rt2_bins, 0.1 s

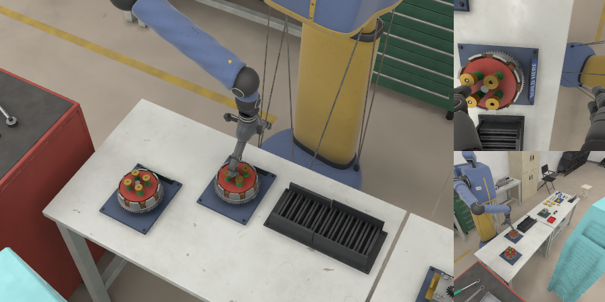R 540 83 113, -2 0 -100, -98 -18 2, 152, tips 0 -114 160, 15 119 160, -15 119 160. Base. Camera 1534 888 1749, -46 -42 -79, -65 76 -3

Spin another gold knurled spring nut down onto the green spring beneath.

0 129 127 130 128 128 128 0 128 127 127 128 128 128 128 128 128 128 128 128
